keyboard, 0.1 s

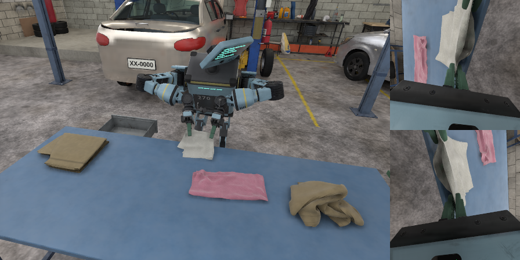R -15 714 1152, 8 70 -71, -15 -70 -70, 5. L 109 712 1129, -27 71 -65, 15 70 70, 4. Base. Camera 1588, 1 51 86, 100 -2 0

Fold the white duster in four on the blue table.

R> r9 s4 i3 l1 x5 L> r9 s4 i3 l1 x4
